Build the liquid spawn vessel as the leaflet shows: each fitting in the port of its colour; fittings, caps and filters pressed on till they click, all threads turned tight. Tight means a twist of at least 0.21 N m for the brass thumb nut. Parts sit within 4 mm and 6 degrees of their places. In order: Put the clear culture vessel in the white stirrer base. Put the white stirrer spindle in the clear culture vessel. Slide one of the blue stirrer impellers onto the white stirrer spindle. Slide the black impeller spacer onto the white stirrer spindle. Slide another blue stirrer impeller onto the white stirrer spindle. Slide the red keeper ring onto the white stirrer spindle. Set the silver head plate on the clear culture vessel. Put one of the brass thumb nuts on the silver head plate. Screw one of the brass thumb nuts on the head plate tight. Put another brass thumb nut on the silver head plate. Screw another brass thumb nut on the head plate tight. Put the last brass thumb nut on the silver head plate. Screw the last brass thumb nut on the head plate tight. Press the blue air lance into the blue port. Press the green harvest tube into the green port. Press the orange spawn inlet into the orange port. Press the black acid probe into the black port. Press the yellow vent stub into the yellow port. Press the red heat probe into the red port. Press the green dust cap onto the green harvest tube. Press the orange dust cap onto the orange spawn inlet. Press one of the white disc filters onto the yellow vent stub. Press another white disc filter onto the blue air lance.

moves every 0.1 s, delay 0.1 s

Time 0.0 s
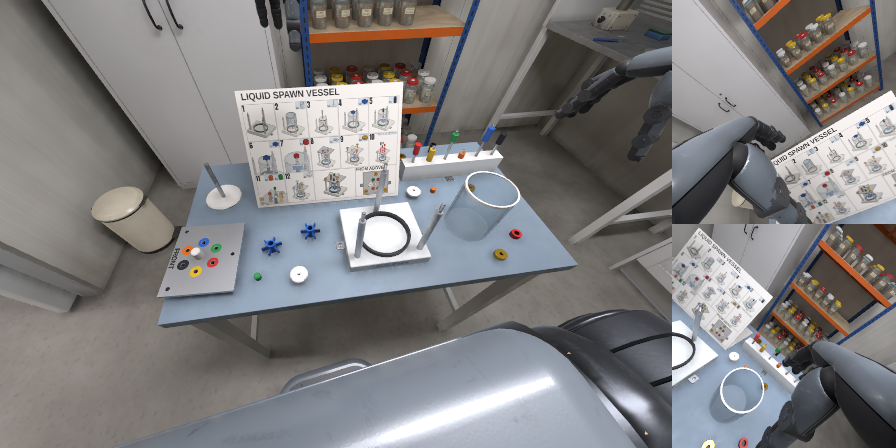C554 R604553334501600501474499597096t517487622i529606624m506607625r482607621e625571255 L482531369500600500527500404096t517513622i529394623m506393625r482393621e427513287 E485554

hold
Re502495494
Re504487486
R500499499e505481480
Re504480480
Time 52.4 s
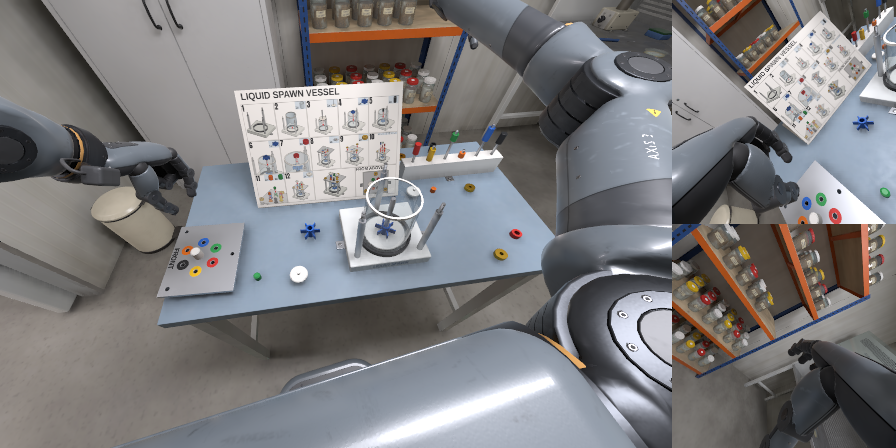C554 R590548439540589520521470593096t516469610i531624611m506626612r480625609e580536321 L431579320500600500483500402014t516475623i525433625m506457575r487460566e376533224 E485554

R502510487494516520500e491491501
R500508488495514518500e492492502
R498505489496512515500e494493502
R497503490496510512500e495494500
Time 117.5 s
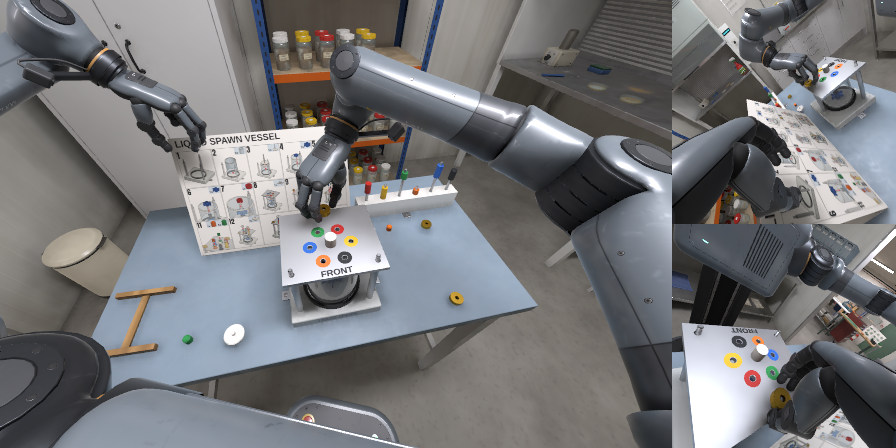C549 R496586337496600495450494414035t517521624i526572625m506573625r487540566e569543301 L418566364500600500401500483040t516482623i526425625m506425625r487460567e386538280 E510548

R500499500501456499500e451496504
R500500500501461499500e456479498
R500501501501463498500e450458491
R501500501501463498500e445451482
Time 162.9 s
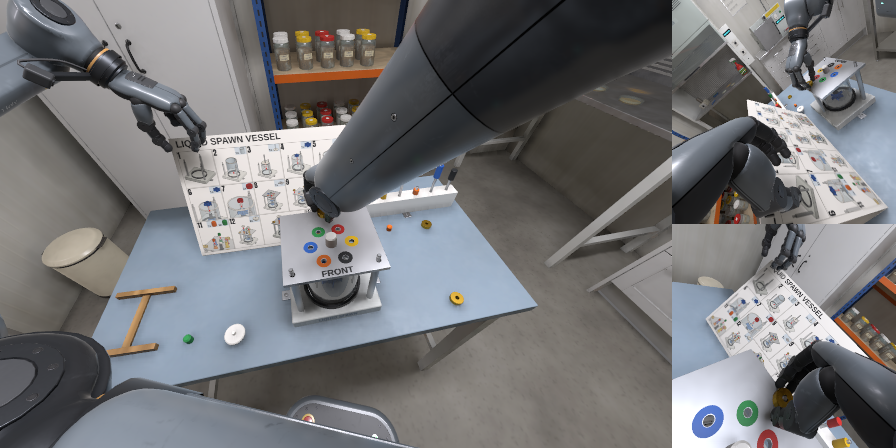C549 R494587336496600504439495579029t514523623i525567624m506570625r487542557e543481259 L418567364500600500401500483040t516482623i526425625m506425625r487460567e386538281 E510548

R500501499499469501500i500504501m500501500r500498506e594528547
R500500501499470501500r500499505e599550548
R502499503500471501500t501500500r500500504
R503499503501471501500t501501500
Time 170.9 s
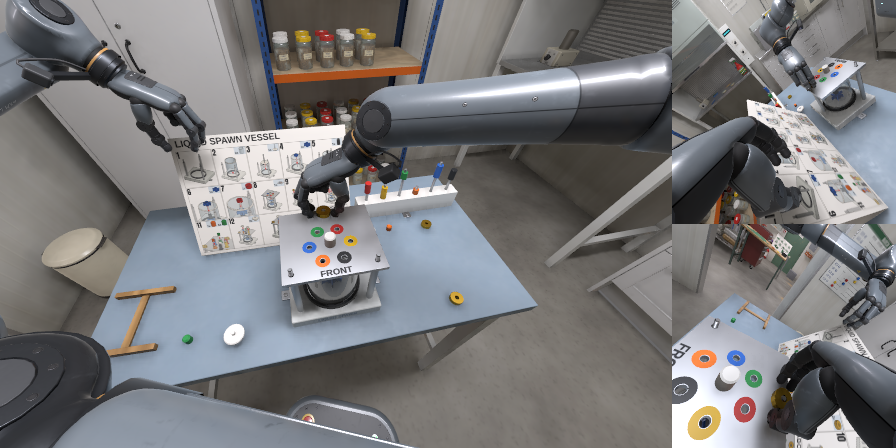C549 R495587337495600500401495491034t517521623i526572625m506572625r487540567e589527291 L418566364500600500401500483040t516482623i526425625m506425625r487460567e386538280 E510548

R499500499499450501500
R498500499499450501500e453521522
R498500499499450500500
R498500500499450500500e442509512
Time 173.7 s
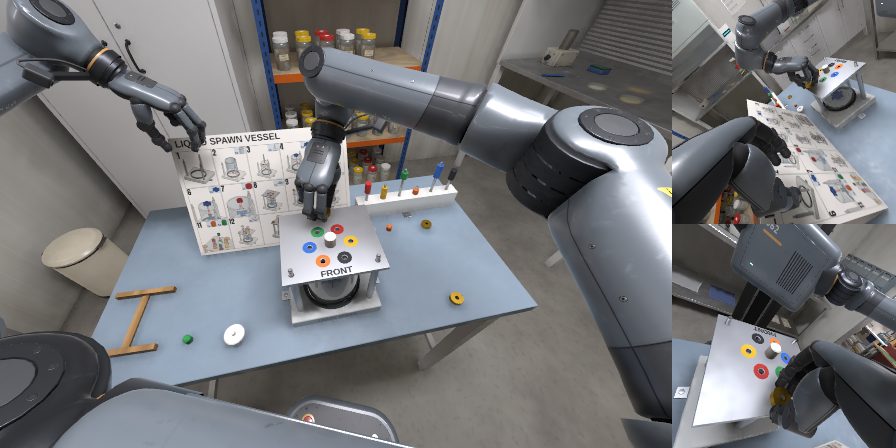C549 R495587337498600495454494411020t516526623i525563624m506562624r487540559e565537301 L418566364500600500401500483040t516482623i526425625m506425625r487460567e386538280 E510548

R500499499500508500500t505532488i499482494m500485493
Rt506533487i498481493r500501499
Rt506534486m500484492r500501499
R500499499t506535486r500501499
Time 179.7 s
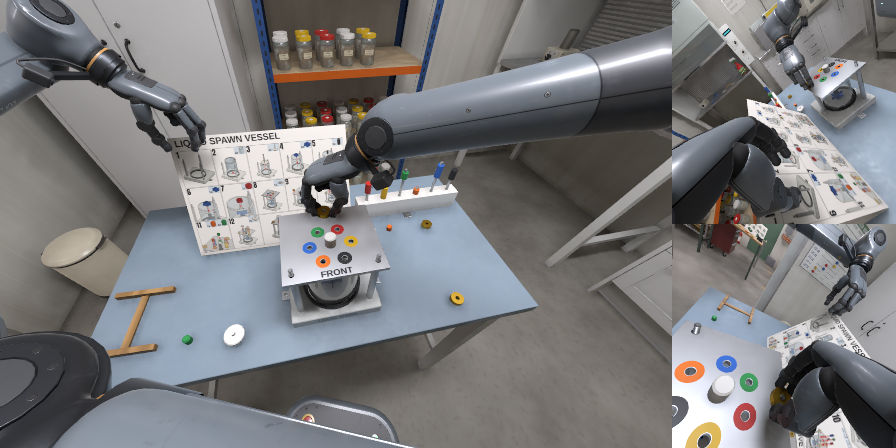C549 R495587337494600501405494531019t516527623i525563625m506562624r486543557e587507282 L418567364500600500401500483040t516482623i526425625m506425625r487460567e386538280 E510548

R500498497501509499500
hold
R500498498500501500500
hold
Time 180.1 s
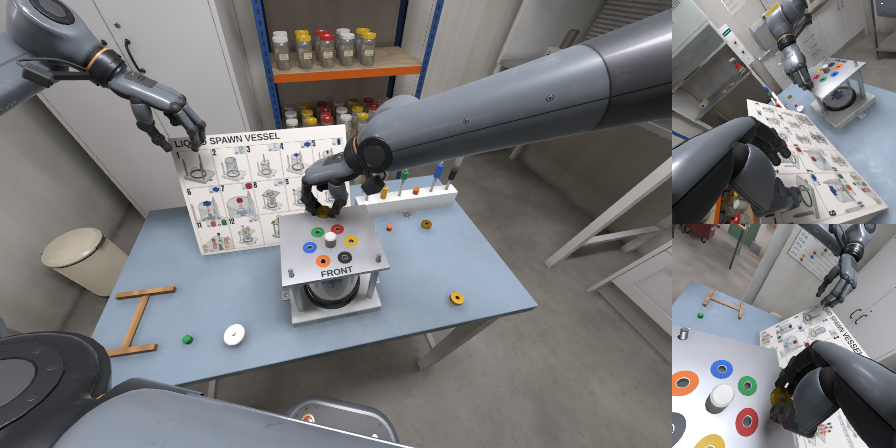C549 R495587337494600502407494537019t516527623i525563625m506562624r486543557e584503279 L418567364500600500401500483040t516482623i526425625m506425625r487460567e386538280 E510548

hold
R499499497500511499500
R499499497500521499500
R500498498500516499500
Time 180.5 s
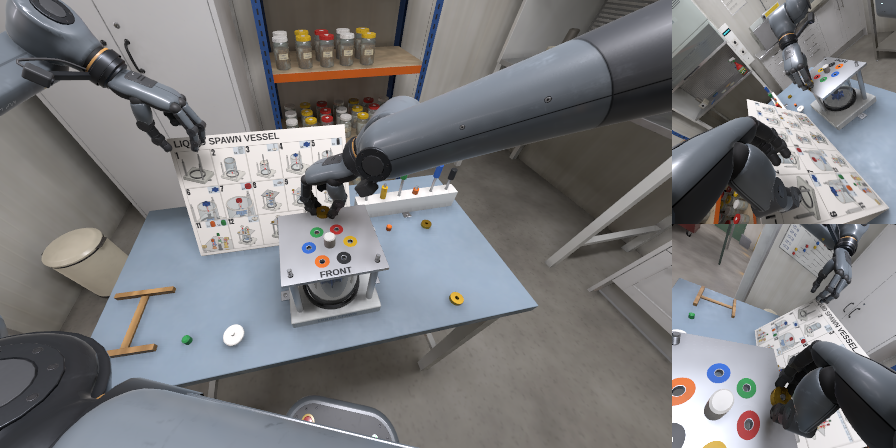C549 R494587336494600502414494550019t514527622i525563625m506563624r486543557e574493274 L418567364500600500401500483040t516482623i526425625m506425625r487460567e385538280 E510548

hold
hold
R501498499501501500500t511534486m500484493
hold
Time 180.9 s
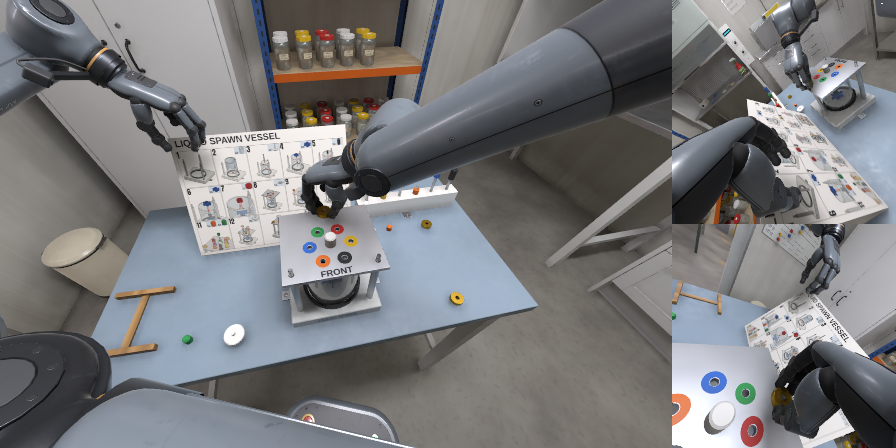C549 R494587336494600503417494555019t513527622i525563624m506563624r486543557e570490272 L418566364500600500401500483040t516482623i526425625m506425625r487460567e386538280 E510548

hold
R500498498500507499500
R500498498500513500500
R500497499500510499500t512534486i498479491
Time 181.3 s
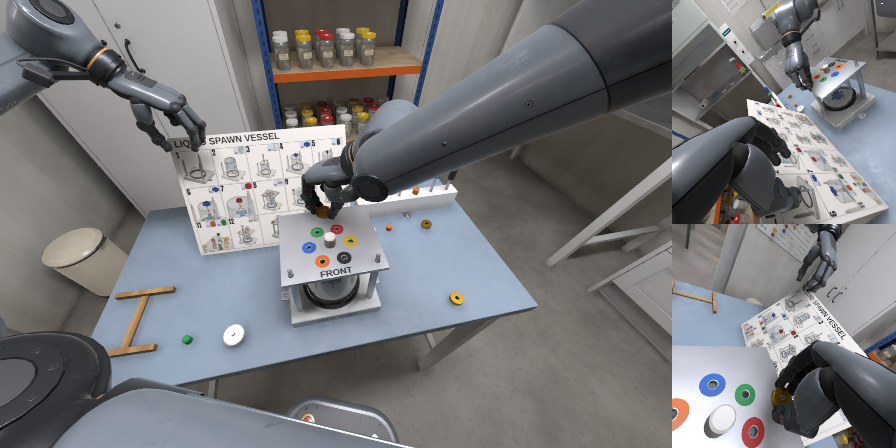C549 R494587336495600503422494562019t512527622i525563624m506563625r486543557e560485267 L418567364500600500401500483040t516482623i526425625m506425625r487460567e386538280 E510548

R500497499
hold
hold
R500498498500513500500t515534486
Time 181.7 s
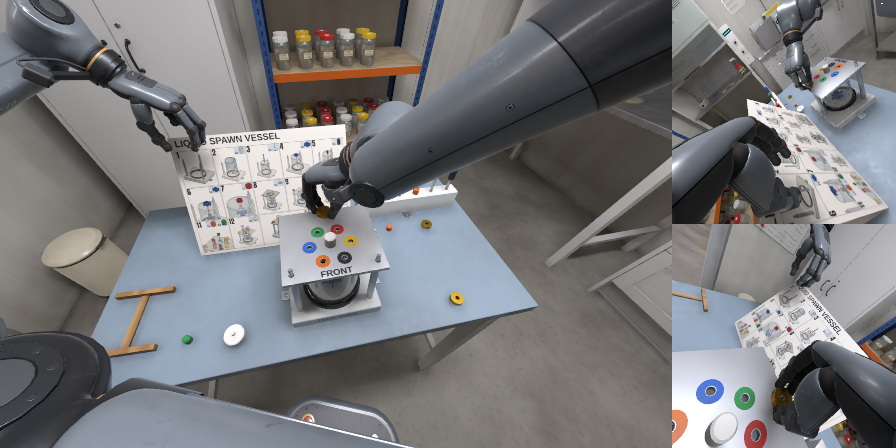C549 R494587336495600503425494566019t512527622i525562624m506563625r486543557e558484266 L418566364500600500401500483040t516482623i526425625m506425625r487460567e386538280 E510548

R500498499500523499500
R500498499501517499500
R500498499501507499500
hold
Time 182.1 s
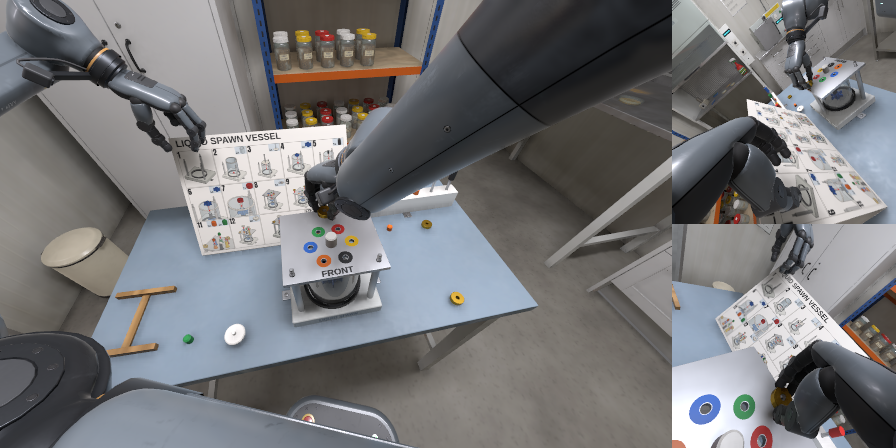C549 R495587337496600504438495578019t512527622i525562624m506563625r486543557e541481258 L418567364500600500401500483040t516482623i526425625m506425625r487460567e386538280 E510548

Rt516535485
R500498498500503500500
R499498498500508500500
R499498498500513500500
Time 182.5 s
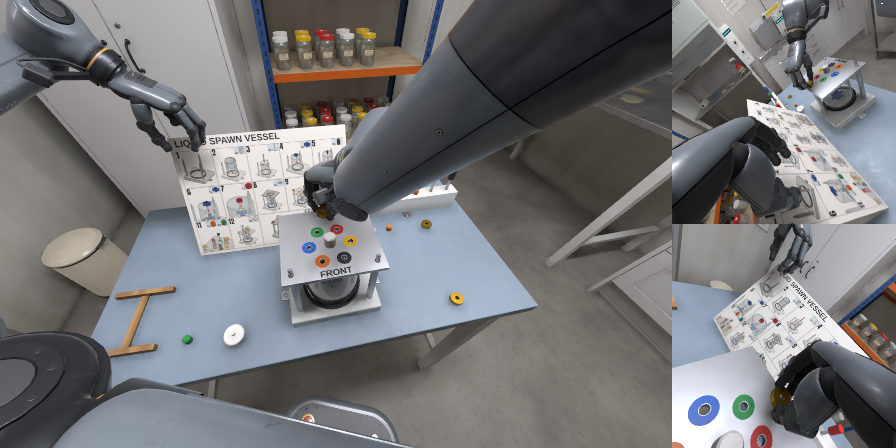C549 R494587337496600504442495581019t513527622i525563624m506563625r486543557e537481255 L418567364500600500401500483040t516482623i526425625m506425625r487460567e386538280 E510548

R499498498501511499500
Rt516535485
R499498498500502500500
hold
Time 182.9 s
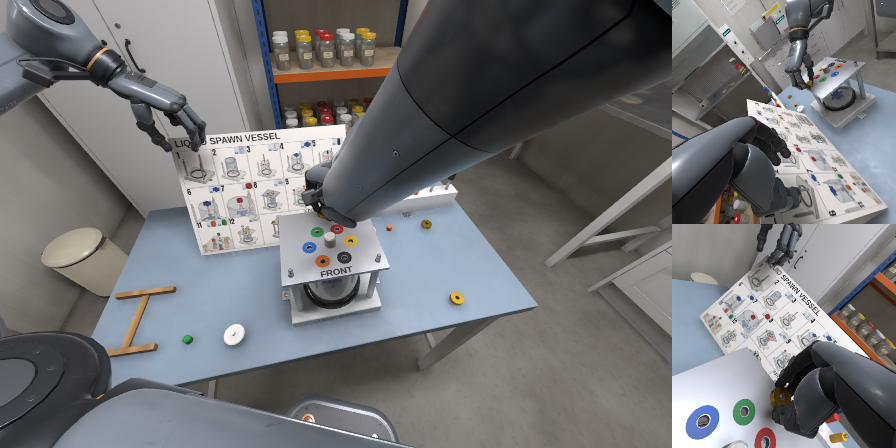C549 R494587337497600505448494585019t513527623i525563624m506563625r486543557e531482252 L418567364500600500401500483040t516482623i526425625m506425625r487460567e386538280 E510548

hold
R499498498500500500500t513527491i499484494m500488495
Rt505509498i499494498m500496498
R499498498500500500500t500499500i500501500m500501500
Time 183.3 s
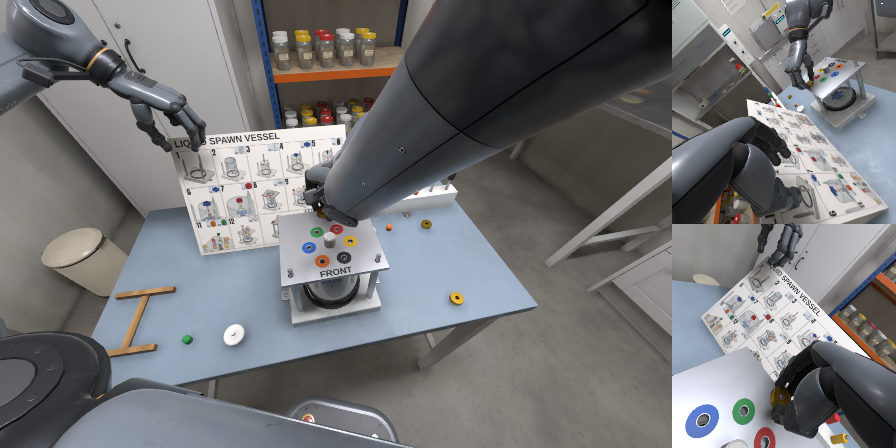C549 R494587337496600504447494585021t513526623i525564624m506564625r486543557e532481253 L418567364500600500401500483040t516482623i526425625m506425625r487460567e386538280 E510548

Rt500499500i500501500m500501500
Rt500498500i500501500m500501500
Rt501498500i500501500m500501500
Rt501495500i500505500m500505499r500499502
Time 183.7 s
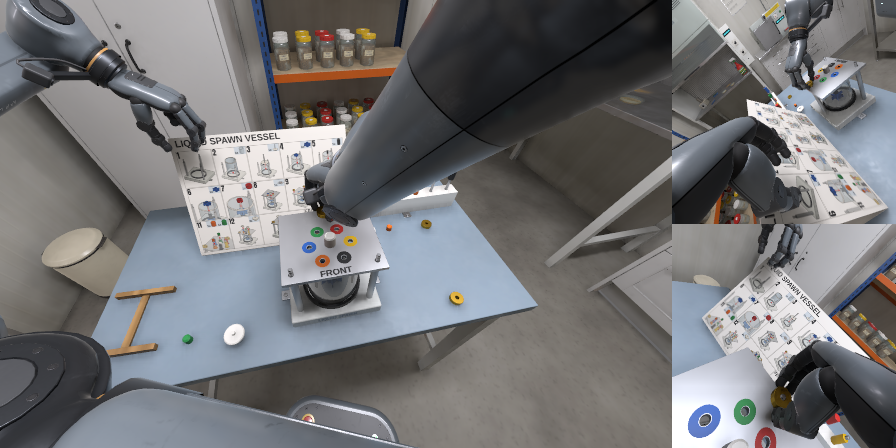C549 R494587337496600504447494585025t513524623i525566625m506566625r486543557e532481253 L418566364500600500401500483040t516482623i526425625m506425625r487460567e386538280 E510548

R500498500t502491500i501511500m500512499r500499505
R500491500t503493500m500512499r500499505
R500481500500500499500t502496501m500506500r500499506
R501469499497499498500t502499501r500499505
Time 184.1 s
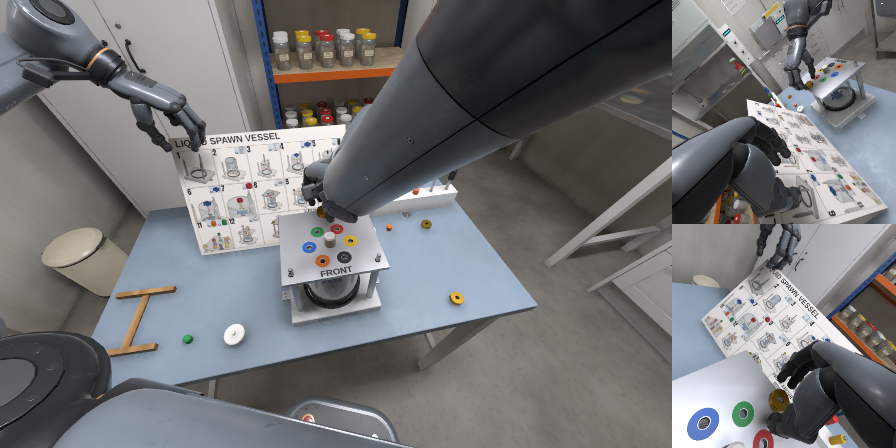C549 R494583336497600504448495585044t516516623i526576625m506578624r487541562e535480251 L418566364500600500401500483040t516482623i526425625m506425625r487460567e386538280 E510548

R504458499495498497500r500499504e570492510
R512451500496495498500e592502516
R523449501499491500500e597516515
R533453500500488501500e587524508
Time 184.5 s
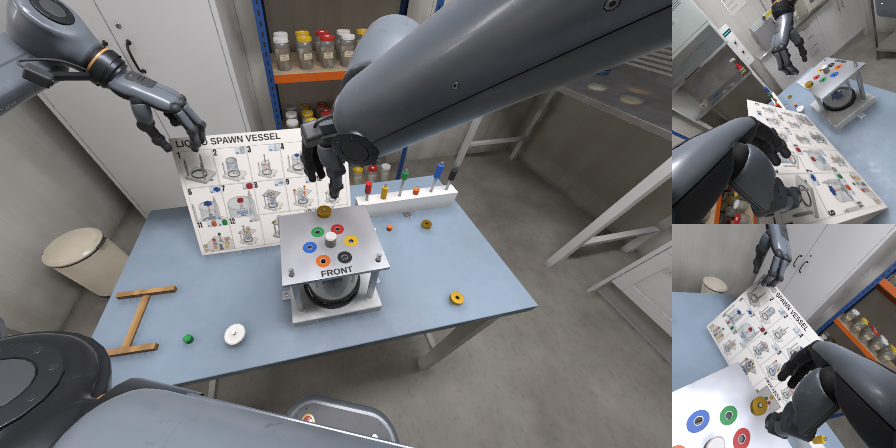C549 R501560336500600500439499580044t517516624i526577625m506577624r487540566e570480256 L418567364500600500401500483040t516482623i526425625m506425625r487460567e386538280 E510548

R540459498499486500500e570527500
R545469496499483500500e558529496
R549480496499481500500e550530494
R548494497499481500500e540529495
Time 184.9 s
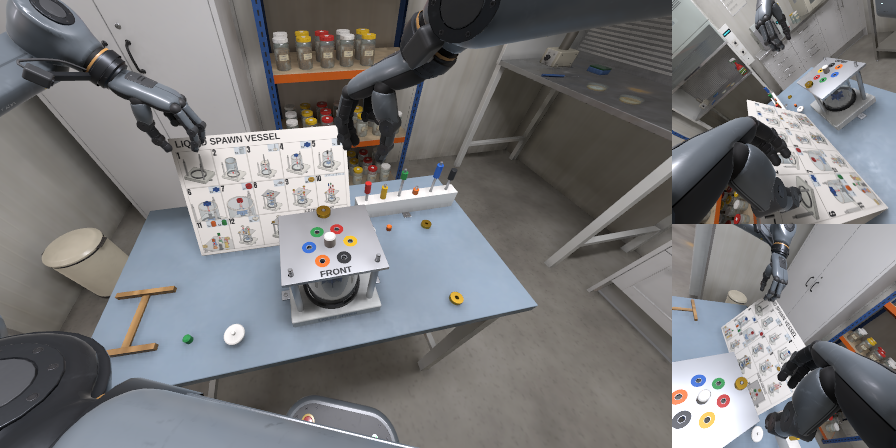C549 R522548335500600501422500562044t517516624i526577625m506577624r487540566e598493255 L418567364500600500401500483040t516482623i526425625m506425625r487460567e386538281 E510548

R542506497499482500500e530525496
R527514498499487500500e518517499
R512515499500492500500e509510502
R502510499500496500500e503505502
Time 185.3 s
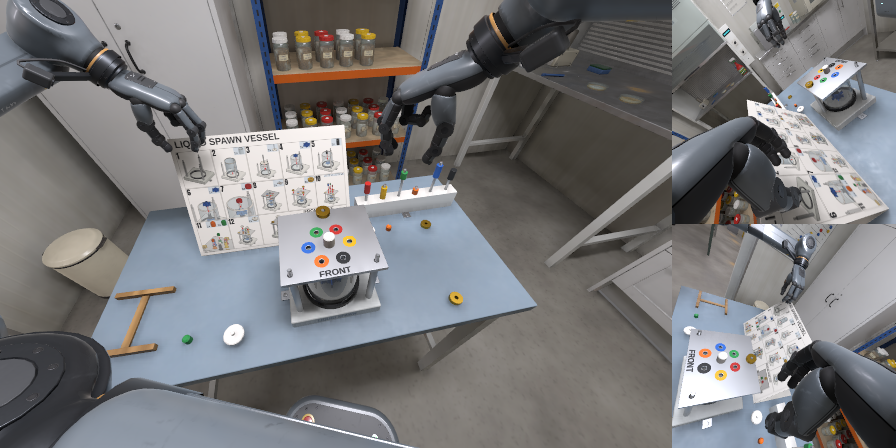C549 R532553335500600500413500549044t517516624i526577625m506577624r487540566e607501254 L418567364500600500401500483040t516482623i526425625m506425625r487460567e386538280 E510548

R499504499
hold
hold
hold
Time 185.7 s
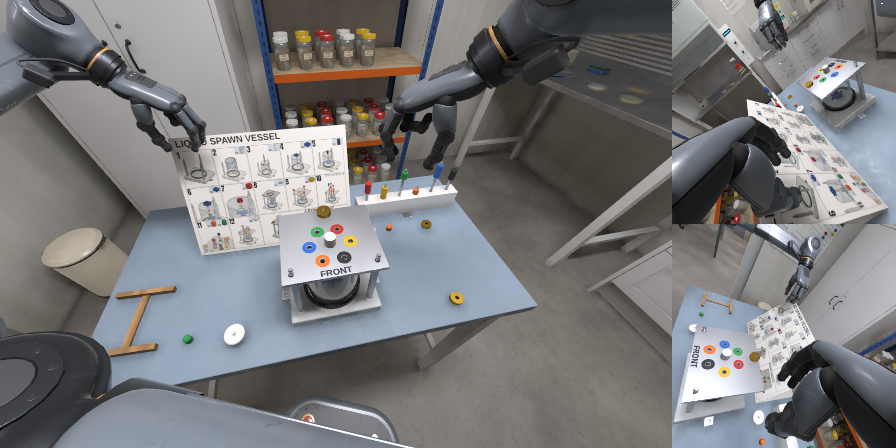C549 R532554334500600500412500548044t517516624i526577625m506577624r487540566e607501254 L418566364500600500401500483040t516482623i526425625m506425625r487460567e386538280 E510548

hold
R500500500
R501500501
hold
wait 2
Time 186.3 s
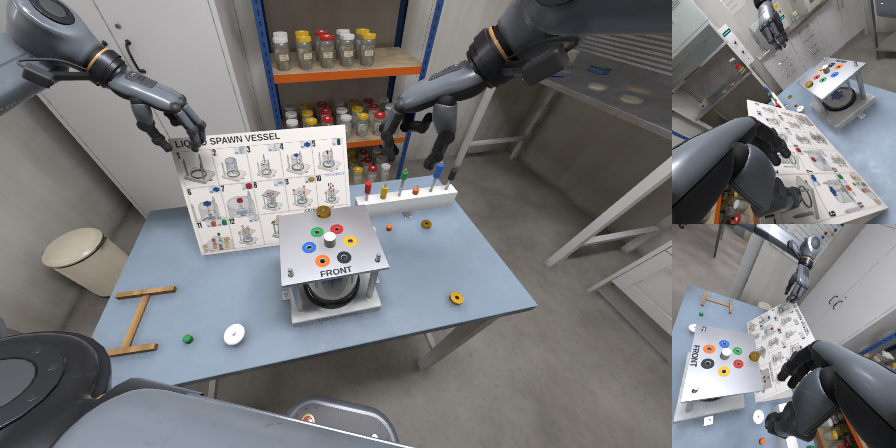C549 R532554335500600500412500548044t517516624i526577625m506577624r487540566e607501254 L418566364500600500401500483040t516482623i526425625m506425625r487460567e386538280 E510548

hold
R500496499e499495500 L500496500e500496500
R500490500e499489500 L500490500e500490500
R500483500e500483501 L500483500e500483500
R500477499e500479501 L500477499e500479500
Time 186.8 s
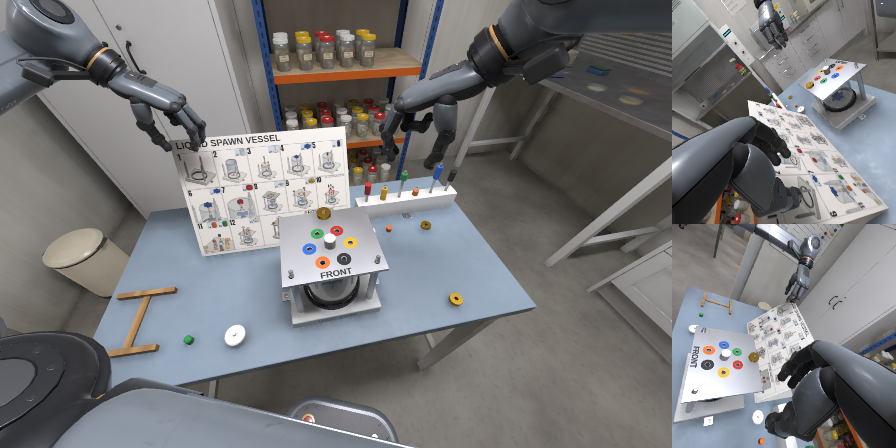C549 R532554335500600500412500548044t517516624i526577625m506577624r487540566e607500254 L418566364500600500401500483040t516482623i526425625m506425625r487460567e386537281 E510548

R500473499e500477500 L500473499e500477500
R500473500e499478500 L500473500e501477500
R500478500e499480500 L500478500e500479500
R500481500e500481500 L500481500e500481500
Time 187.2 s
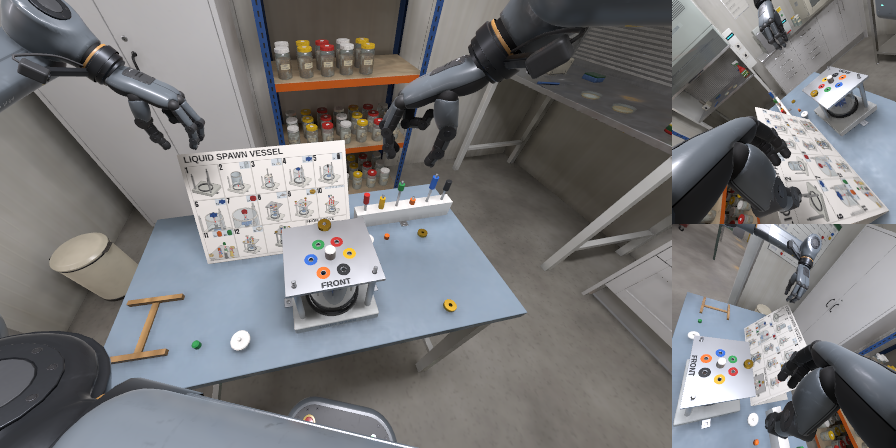C549 R532552335500600500412500548044t517516624i526577625m506577624r487540566e607500254 L418564364500600500401500483040t516482623i526425625m506425625r487460567e386536281 E510548

R500481500e500481501 L500482500e500481500
R500481500e500480501 L500481500e500480500
R500481499e500479500 L501480500e500480499
R500479499e500479500 L501478500e500479500
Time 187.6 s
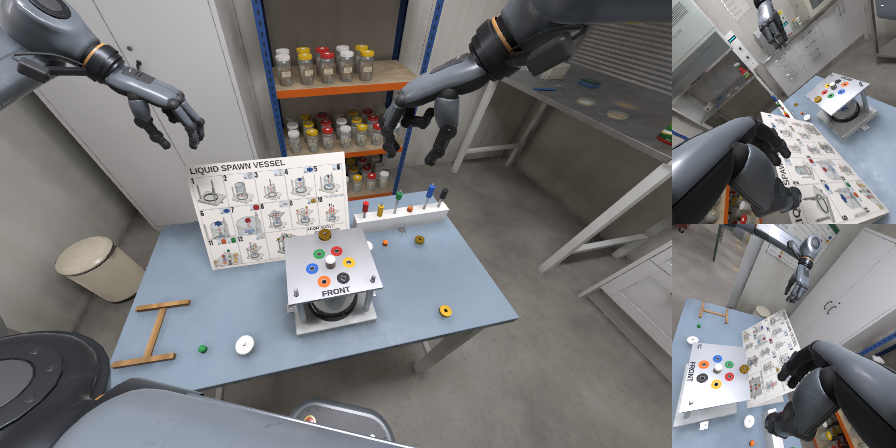C549 R532552335500600500412500548044t517516624i526577625m506577624r487540566e607500254 L418565364500600500401500483040t516482623i526425625m506425625r487460567e386536281 E510548

R500479500e500479500 L500479500e500479499
R500481500e500479501 L500481500e499479499
R500486500e500480501 L500486500e499480498
R500492500e500488501 L500493500
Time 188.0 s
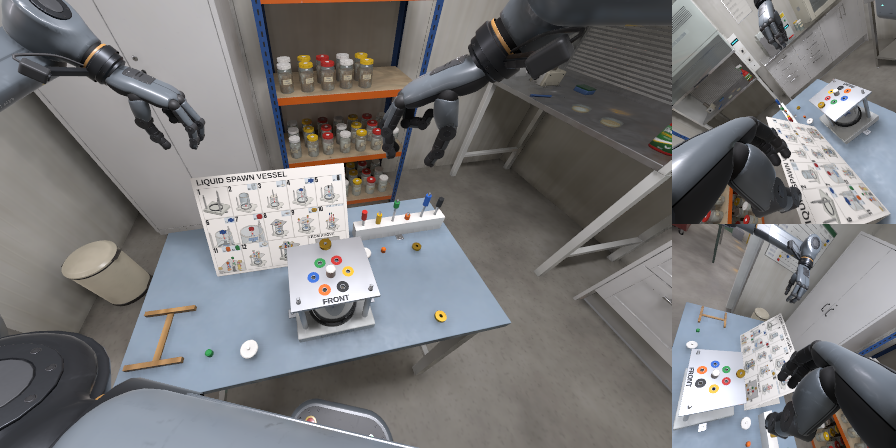C549 R532553335500600500412500548044t517516624i526577625m506577624r487540566e607500254 L418566364500600500401500483040t516482623i526425625m506425625r487460567e386537281 E510548

hold
hold
L500499500
hold
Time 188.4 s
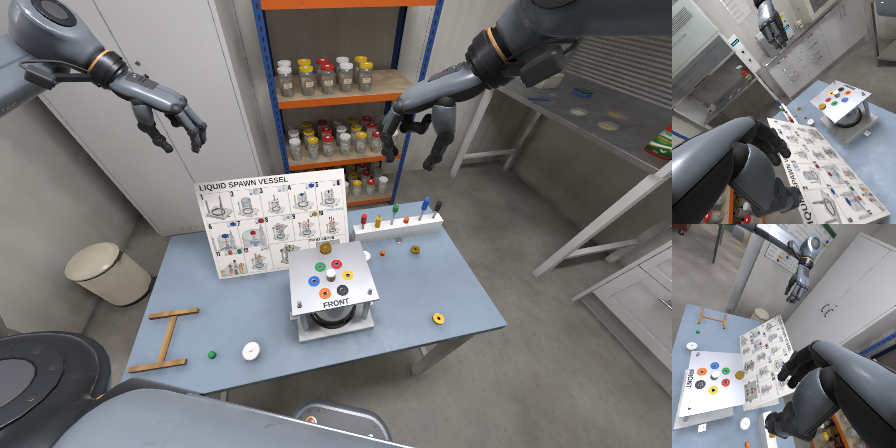C549 R532554335500600500412500548044t517516624i526577625m506577624r487540566e607501254 L418567364500600500401500483040t516482623i526425625m506425625r487460567e386538280 E510548

hold
hold
R500498502501500500500
R498496505504499500500
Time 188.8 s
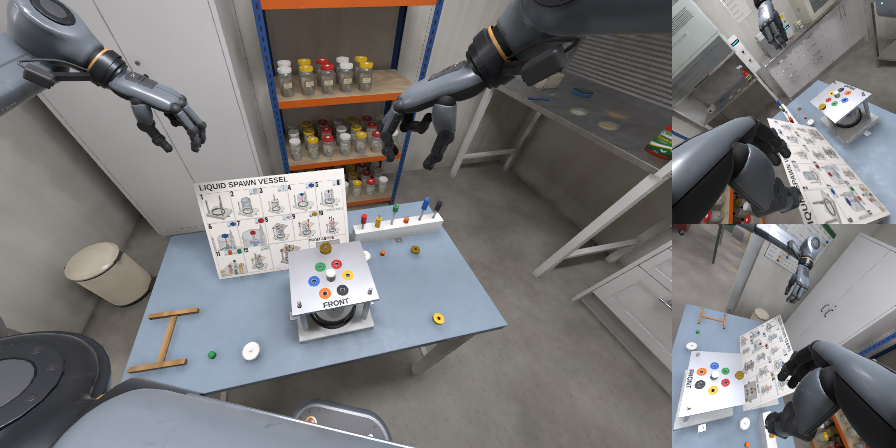C549 R532553336500600502412499548044t517516624i526577625m506577624r487540566e607501254 L418567364500600500401500483040t516482623i526425625m506425625r487460567e386538281 E510548

R495493508508499500500
R493490511511499500500
R492486513514498500500
R489481515517497500500
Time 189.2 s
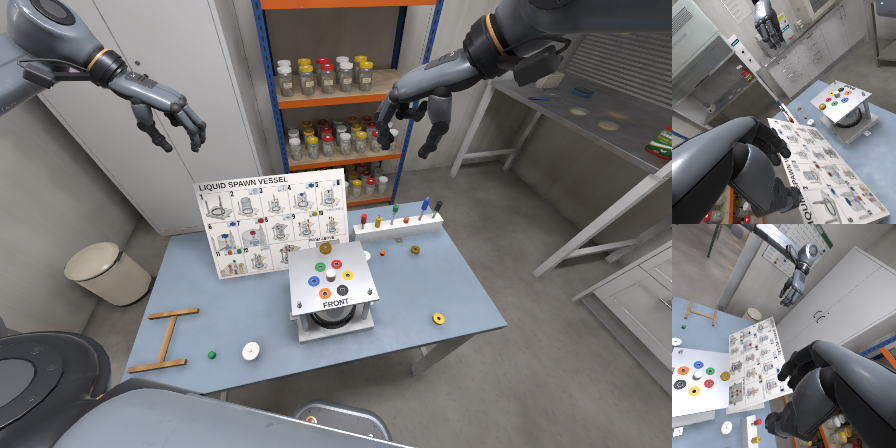C549 R529548341500598520411491545044t517516624i526577625m506577624r487540566e606501254 L418567364500600500401500483040t516482623i526425625m506425625r487460567e386538280 E510548

R485476516519496501500
R481471515522494501500
R478467513524492501500e495493496
R482470513525491499500
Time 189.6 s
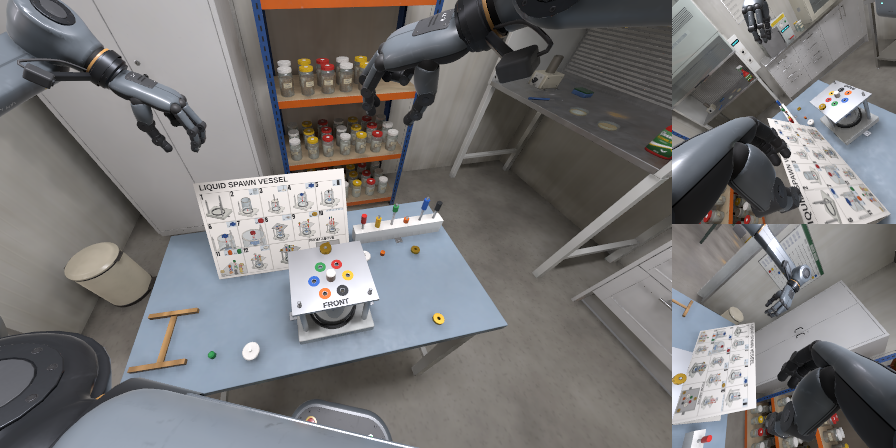C549 R521536348496588547408478533044t517516624i526577625m506577624r487540566e605498253 L418567364500600500401500483040t516482623i526425625m506425625r487460567e386538280 E510548

R489477514525491495500
R491480514526489493500
R489480511526487493500
R485480506527486492500
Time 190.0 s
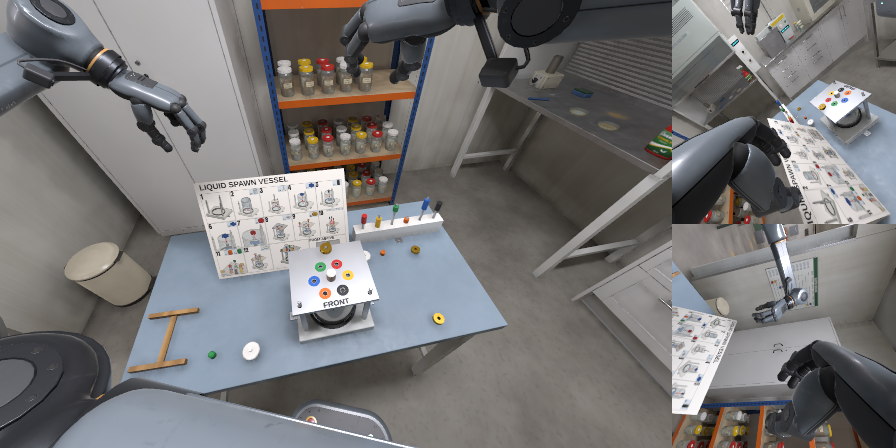C549 R516525355492564576403479508044t517516624i526577625m506577624r487540566e604497253 L418567364500600500401500483040t516482623i526425625m506425625r487460567e386538280 E510548

R483481501528484490500
R486490499527483487500
R490499499526484485500e502504503
R491504497525483484500
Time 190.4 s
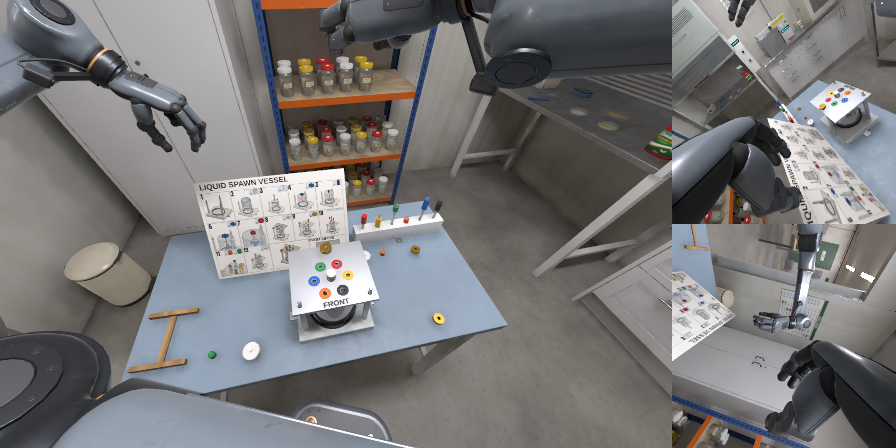C549 R509520355481532593402501480044t517516624i526577625m506577624r487540566e604498254 L418566364500600500401500483040t516482623i526425625m506425625r487460567e386538281 E510548

R489500490527481482500
R486494482530480481500e504502498
R484495475530479480500e504501496
R484501471529477479500e502500495
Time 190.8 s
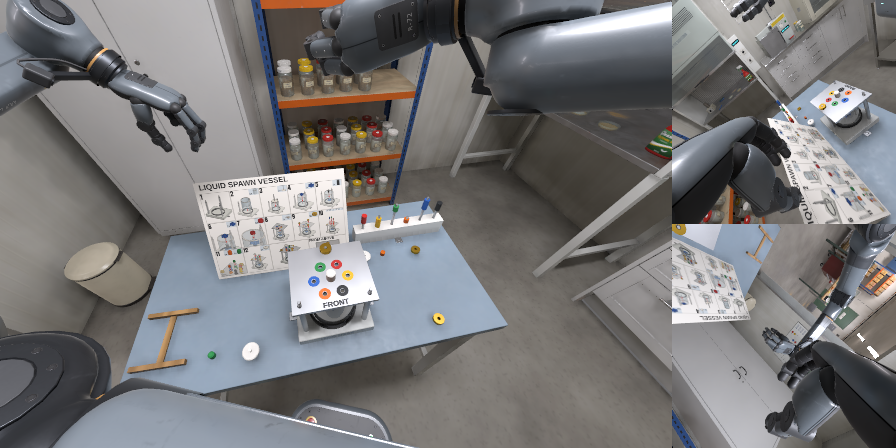C549 R501518346453497588421547460044t517516624i526577625m506577624r487540566e605499253 L418567364500600500401500483040t516482623i526425625m506425625r487460567e386538281 E510548

R486510468528476477500e501499494
R489518466526476476500e502499494
R492525465525475475500e502499494
R497532464524474474500e501499494
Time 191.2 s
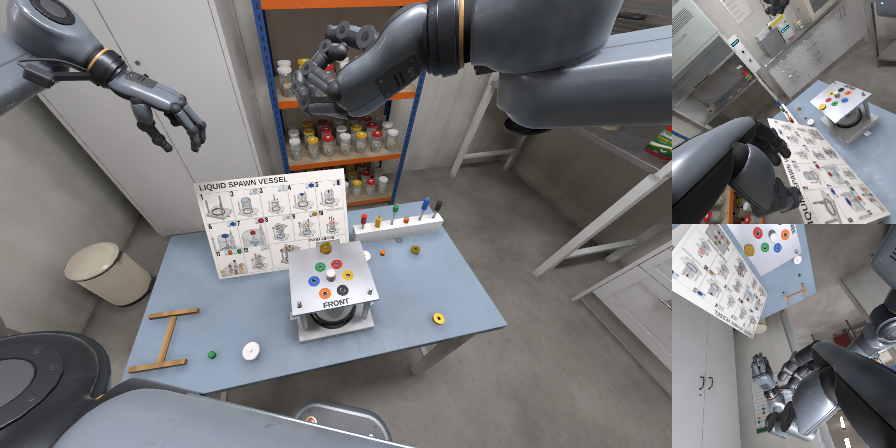C549 R496527330422489561461585465044t517516624i526577625m506577624r487540566e606498250 L418567364500600500401500483040t516482623i526425625m506425625r487460567e386538280 E510548

R502538465522474473500e501499494
R508542467520475472500e501499495
R515546470519476472500e502499494
R522548474517476471500e502499494
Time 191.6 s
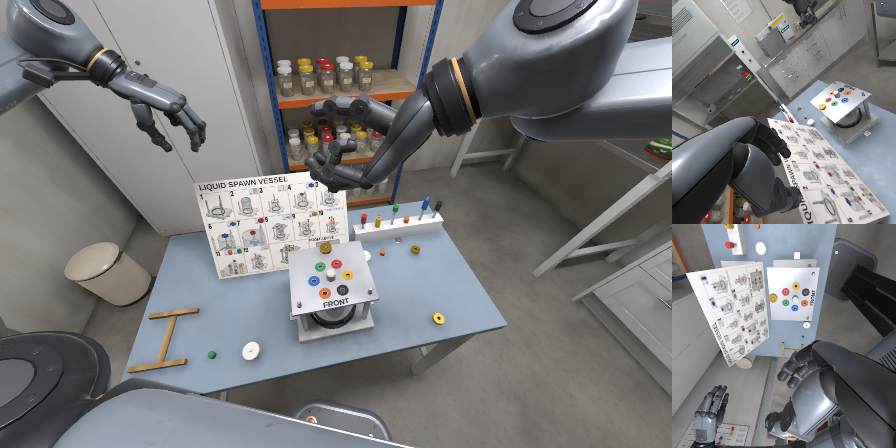C549 R499544316406508532504599485044t517516624i526577625m506577624r487540566e608499247 L418567364500600500401500483040t516482623i526425625m506425625r487460567e386538281 E510548

R528548477515477471500e501499495
R534547482513478471500e501499495
R539545486512479470500e500499495
R542540490511480471500e500499495
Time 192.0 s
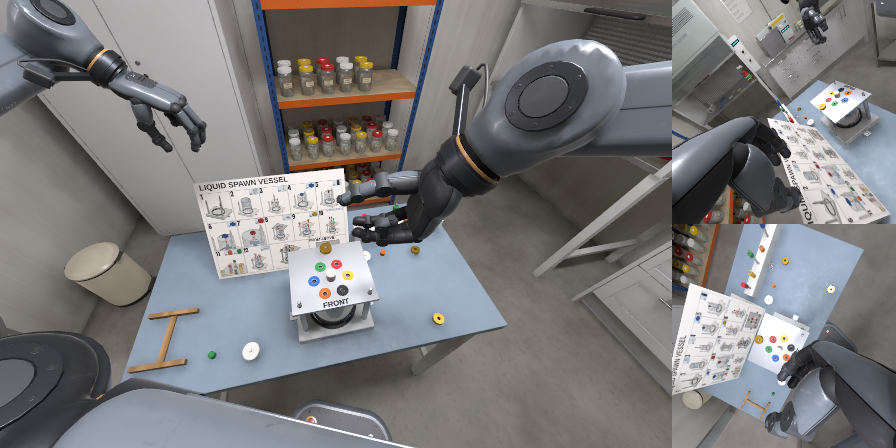C549 R513566307411545506546588515044t517516624i526577625m506577624r487540566e609499244 L418566364500600500401500483040t516482623i526425625m506425625r487460567e386538281 E510548

R545536493510482472500e501499496
R547532497509484472500e501499497
R547526500508485473500
R546521502507487474500
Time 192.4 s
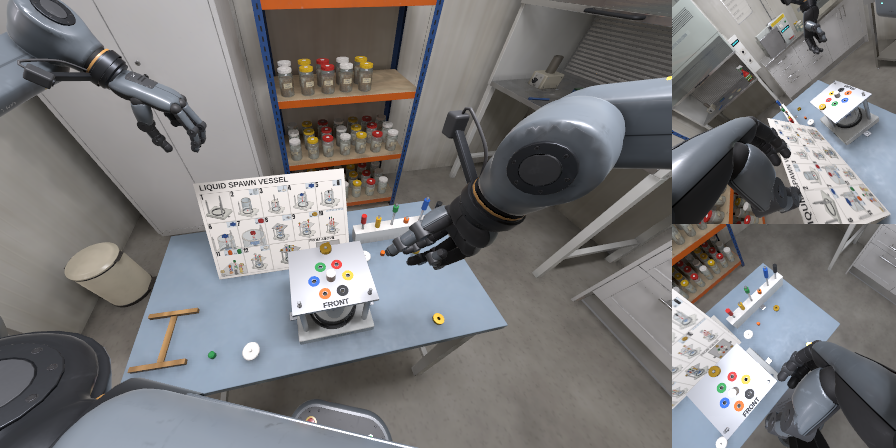C549 R537583305441580494571556543044t517516624i526577625m506577624r487540566e610499242 L418567364500600500401500483040t516482623i526425625m506425625r487460567e386538280 E510548

R544516504506489476500
R542512505505490477500
R539509506505491479500
R535506506505492481500e500500499
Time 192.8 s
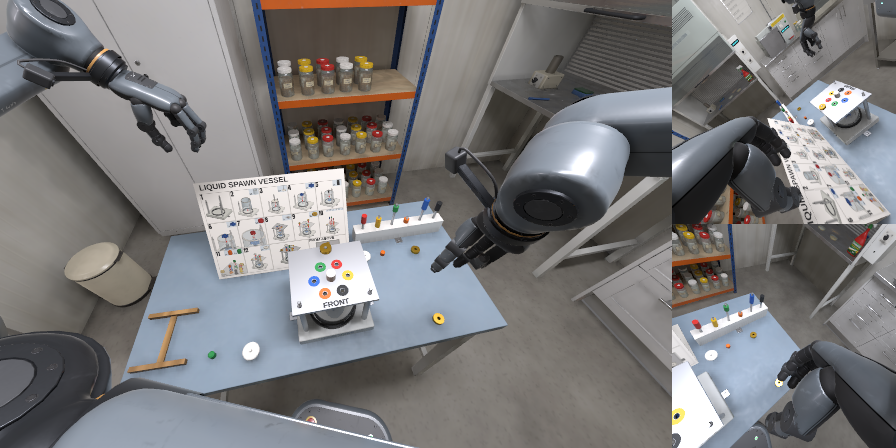C549 R557589308471595495577527558044t517516624i526577625m506577624r487540566e610499241 L418567364500600500401500483040t516482623i526425625m506425625r487460567e386538280 E510548

R532503506504493483500e500502499
R528501506503495485500e500500499
R523499506503496487500e499499500
R518498505503497489500e499499500
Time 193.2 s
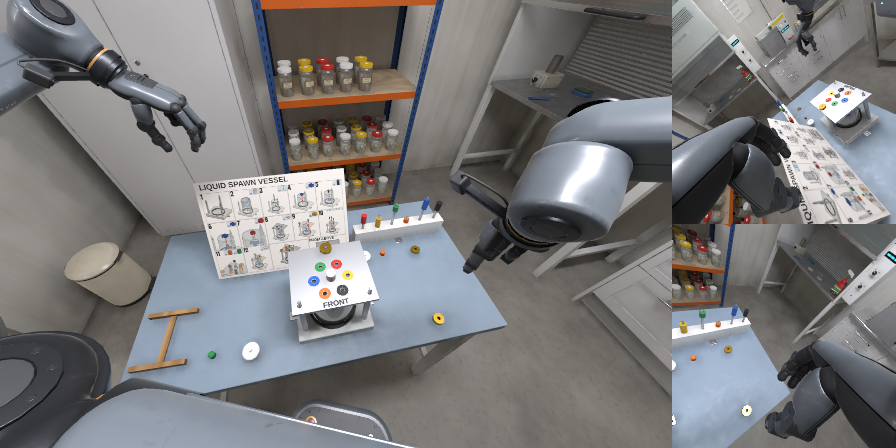C549 R569589310492600498576507564044t517516624i526577625m506577624r487540566e611500240 L418567364500600500401500483040t516482623i526425625m506425625r487460567e386538280 E510548

R514499503502498491500
R510499502501498494500
R507499502501499497500
hold
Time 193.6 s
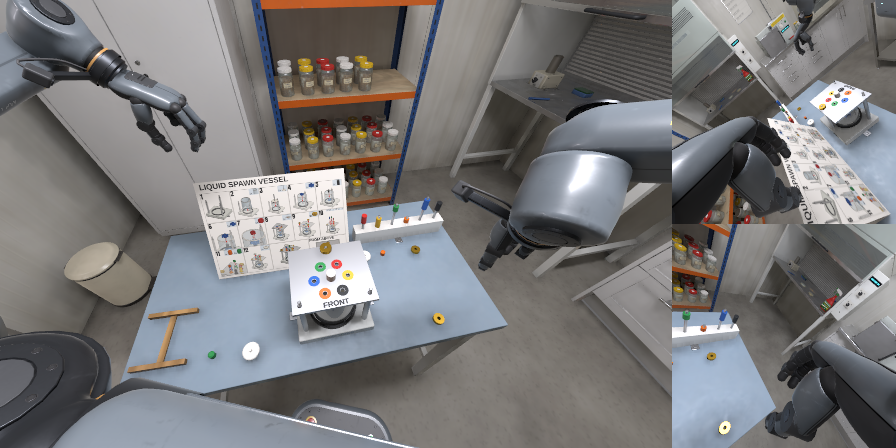C549 R573589311500600500575500566044t517516624i526577625m506577624r487540566e611500239 L418566364500600500401500483040t516482623i526425625m506425625r487460567e386538280 E510548

R501500500500500499500
hold
R499500500500500500500
hold
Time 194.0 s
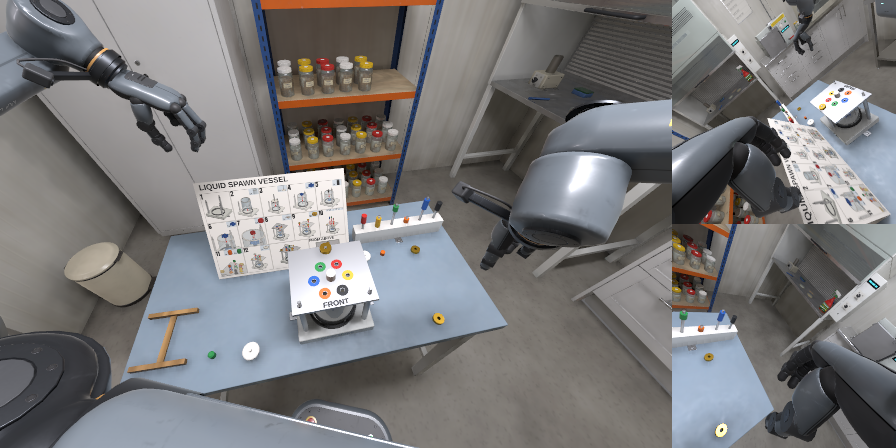C549 R573589311500600500575500566044t517516624i526577625m506577624r487540566e610499240 L418566364500600500401500483040t516482623i526425625m506425625r487460567e386538280 E510548

R500493500e505505495
R500484500e510510491
R500482499500502500500e509509493
R500487499500505500500e505503498
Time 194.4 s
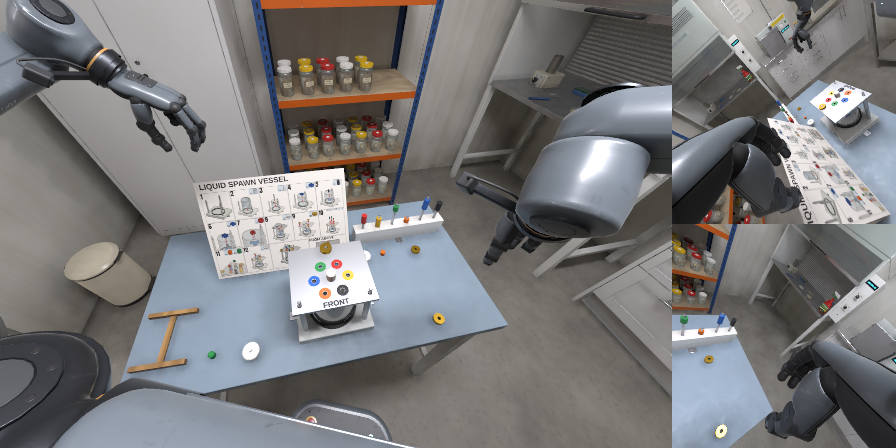C549 R573583311500600500577500564044t517516624i526577625m506577624r487540566e613502237 L418566364500600500401500483040t516482623i526425625m506425625r487460567e386538281 E510548

R500509500500508500500e501504514
R500538500500511500500e500509533
R500555501500512500500e499516545
R500559501500511500500e494516549
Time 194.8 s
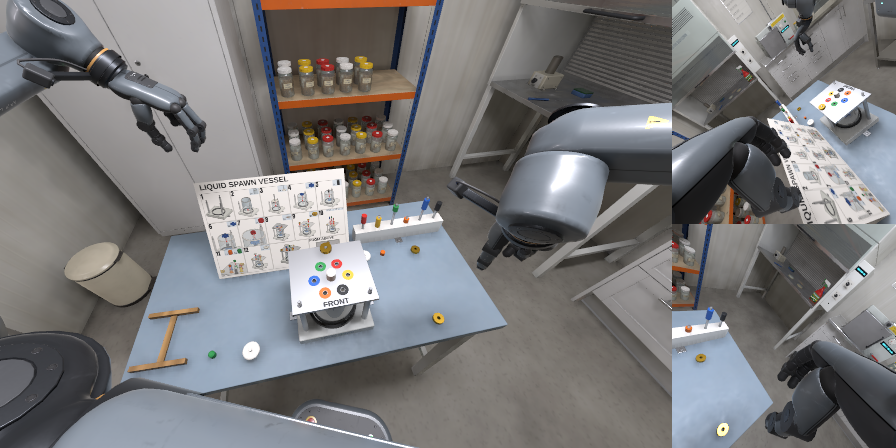C549 R573599312500600500586500551044t517516624i526577625m506577624r487540566e613506249 L418566364500600500401500483040t516482623i526425625m506425625r487460567e386537280 E510548

R500560499500510500500
R499559498500510500500
R499558498500510500500
R499558499501510500500
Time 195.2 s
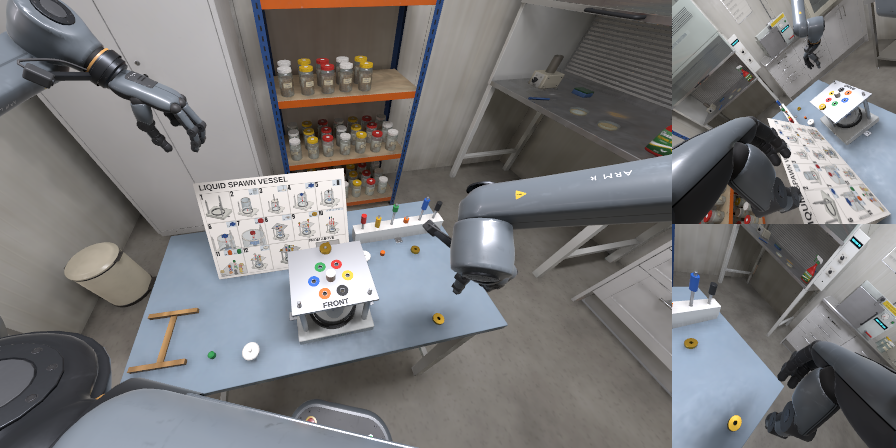C549 R573622311500600499592500539044t517516624i526577625m506577624r487540566e606515272 L418567364500600500401500483040t516482623i526425625m506425625r487460567e386538281 E510548

R500557499501510500500
R500553500500509501500e484535532
R500543499500507501500
R500531499501506500500
